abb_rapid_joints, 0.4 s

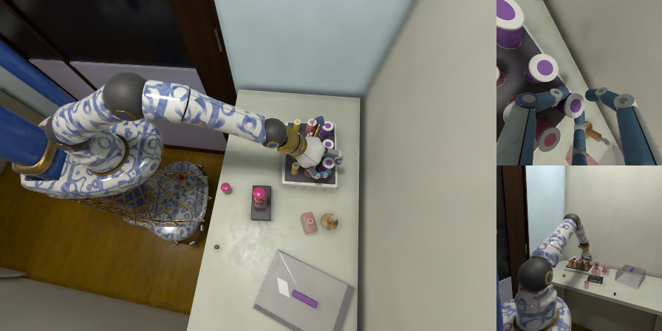R joints 5 53 3 71 -10 11 69, 815 -47 110, 71 -5 -70, 30 -89 35, 33, tips 0 -27 147, 17 10 144, -23 14 146. Torso joints 524. Base. Camera 644 -327 831, -11 35 -93, 99 3 -10
MoveAbsJ [5.2,52.9,3.0,71.3,-10.1,10.8,68.5], vmax, fine, tool0;
g_MoveTo 32.5;
Set_thumb [0.0,-27.0,146.5];
Set_index [16.6,9.7,144.4];
Set_middle [-22.7,13.7,146.5];
Set_torso [524.4];
Set_base [0.0,0.0,0.0];

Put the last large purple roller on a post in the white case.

MoveAbsJ [6.1,55.4,4.8,65.5,-9.8,18.9,67.0], vmax, fine, tool0;
g_MoveTo 36.0;
Set_thumb [0.0,-29.2,146.4];
Set_index [18.1,10.7,144.4];
Set_middle [-24.6,15.3,146.4];
Set_base [0.2,0.0,0.0];
